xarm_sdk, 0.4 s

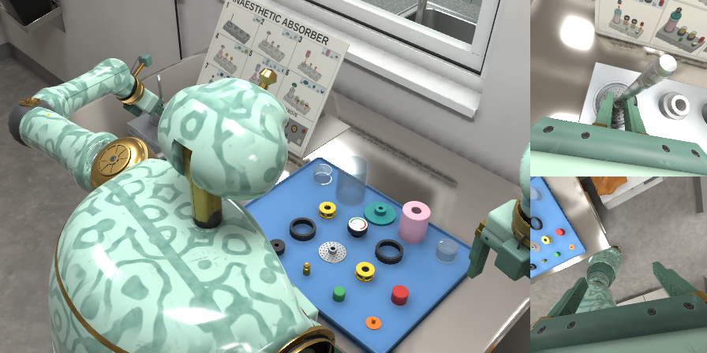R 331 -280 361, 0 0 -100, -5 -100 0, 110. L 351 733 60, 61 9 -78, 16 -99 0, 18. Base. Camera -208 -497 993, 44 61 -66, 81 -58 0
right.set_servo_cartesian([330.7, -279.5, 361.2, 179.9, 0.0, -2.7])
right.set_gripper_position(850)
left.set_servo_cartesian([351.1, 732.6, 60.1, 179.8, -38.3, 9.1])
left.set_gripper_position(142)
base.move(0.0, 0.0, 0.0)

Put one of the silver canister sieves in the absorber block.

right.set_servo_cartesian([331.0, -279.3, 361.2, 179.9, 0.0, -2.7])
left.set_servo_cartesian([346.5, 731.7, 64.4, 179.7, -38.1, 9.1])
left.set_gripper_position(248)
